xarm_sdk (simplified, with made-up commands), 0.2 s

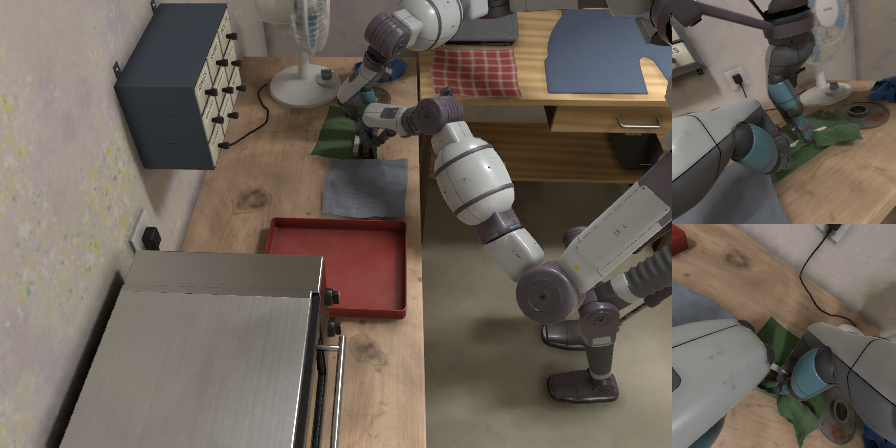R 733 -179 870, -28 2 -96, 96 -8 -28, 0, tips 18 47 154, 26 62 154, 6 61 155. L 708 -118 870, 19 -32 -93, -92 26 -28, 0, tips 21 -48 154, 30 -66 156, 6 -65 155. Base. Camera 677 1075 1855, 8 -67 -74, -100 -7 -4
right.set_servo_cartesian([732.9, -178.5, 870.3, -163.8, 0.4, 85.3])
right.set_gripper_position(0)
right.move_thumb(17.9, 47.3, 154.0)
right.move_index(26.1, 61.7, 154.2)
right.move_middle(5.9, 60.9, 155.0)
left.set_servo_cartesian([707.6, -118.5, 870.1, -163.1, -14.1, -109.8])
left.set_gripper_position(0)
left.move_thumb(21.0, -48.2, 154.5)
left.move_index(29.8, -66.3, 155.9)
left.move_middle(5.6, -64.8, 154.8)
base.move(0.0, 0.0, 0.0)

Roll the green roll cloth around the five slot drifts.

right.set_servo_cartesian([732.9, -178.6, 870.4, -163.8, 0.4, 85.3])
right.move_thumb(24.2, 75.6, 143.2)
right.move_index(28.7, 45.1, 148.1)
right.move_middle(6.7, 52.8, 150.8)
left.set_servo_cartesian([707.8, -119.2, 871.4, -163.8, -14.0, -109.6])
left.set_gripper_position(3)
left.move_thumb(21.6, -57.7, 151.5)
left.move_index(29.4, -58.3, 153.4)
left.move_middle(5.6, -62.4, 154.7)
base.move(0.1, 0.0, 0.0)
